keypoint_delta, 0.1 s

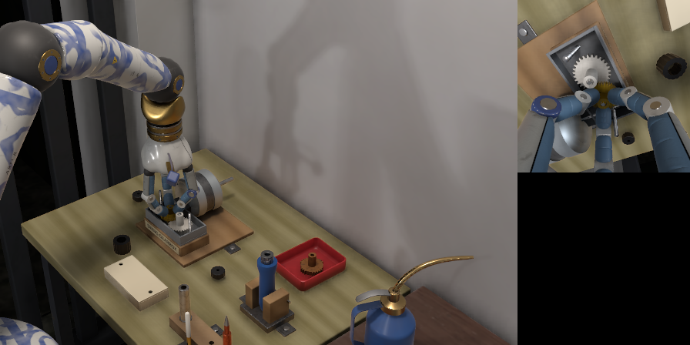R -162 884 1248, 0 100 0, -95 0 31, 12, tips 0 -14 147, 12 7 147, -13 7 147. Base. Camera 950, 0 55 84, 100 0 0

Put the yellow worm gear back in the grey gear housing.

R500495500505501499495501502t500497500i503502500m497501500 B500500500
